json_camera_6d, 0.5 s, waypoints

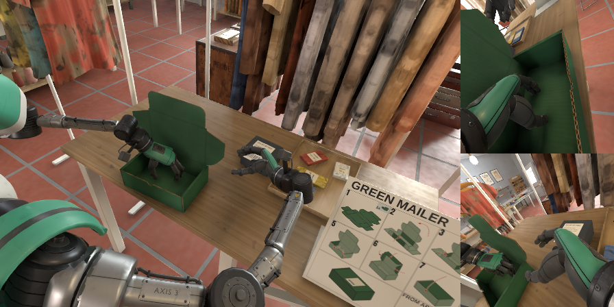R 27 26 823, -91 10 41, 24 -67 70, 66, tips 15 6 125, 24 87 125, 6 87 126, -10 40 66, -22 39 59. L -224 82 935, -7 74 67, -100 -5 -5, 55, tips 15 -12 125, 24 -82 126, 6 -83 125, -9 -40 66, -21 -39 60. Base. Camera 714, 7 -75 -66
{"right": {"position": [0.027, 0.026, 0.823], "rotation": [-0.341, -0.736, -0.584, 0.245, -0.670, 0.701], "gripper": 0.066, "thumb": [0.015, 0.006, 0.125], "index": [0.024, 0.087, 0.125], "middle": [0.006, 0.087, 0.126], "ring": [-0.010, 0.040, 0.066], "little": [-0.022, 0.039, 0.059]}, "left": {"position": [-0.224, 0.082, 0.935], "rotation": [0.000, 0.670, -0.742, -0.997, -0.055, -0.049], "gripper": 0.055, "thumb": [0.015, -0.012, 0.125], "index": [0.024, -0.082, 0.126], "middle": [0.006, -0.083, 0.125], "ring": [-0.009, -0.040, 0.066], "little": [-0.021, -0.039, 0.060]}, "base": [0.000, 0.000, 0.000]}

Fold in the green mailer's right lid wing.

{"right": {"position": [0.042, -0.001, 0.855], "rotation": [-0.049, -0.784, -0.619, 0.493, -0.558, 0.668], "gripper": 0.066, "thumb": [0.015, 0.006, 0.125], "index": [0.023, 0.088, 0.126], "middle": [0.006, 0.088, 0.125], "ring": [-0.010, 0.041, 0.067], "little": [-0.021, 0.039, 0.059]}, "left": {"position": [-0.227, 0.093, 0.944], "rotation": [0.007, 0.668, -0.744, -0.997, -0.050, -0.054], "gripper": 0.053, "thumb": [0.022, -0.015, 0.124], "index": [0.023, -0.083, 0.126], "middle": [0.006, -0.083, 0.125], "ring": [-0.009, -0.040, 0.066], "little": [-0.021, -0.039, 0.060]}, "base": [0.000, 0.000, 0.000]}
